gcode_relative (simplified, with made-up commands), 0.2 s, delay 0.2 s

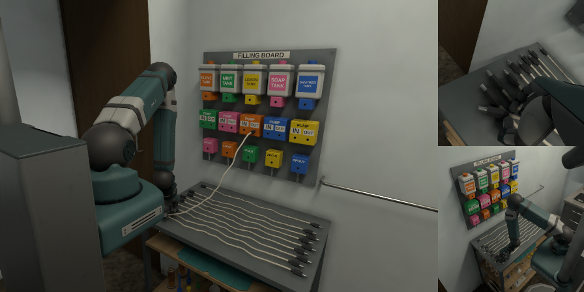R 405 158 3, -18 6 -98, 97 20 -17, 4, tips 17 33 107, 18 61 108, 7 43 74. Base. Camera -251 -489 591, 82 50 -28, 53 -85 3

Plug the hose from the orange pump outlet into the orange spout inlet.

G91 G1 X0.0 Y0.0 Z0.0 A0.0 B0.0 C0.0 S4.6
M100 (thumb) 0.0 -1.7 0.0
M100 (index) -0.3 -3.0 0.2
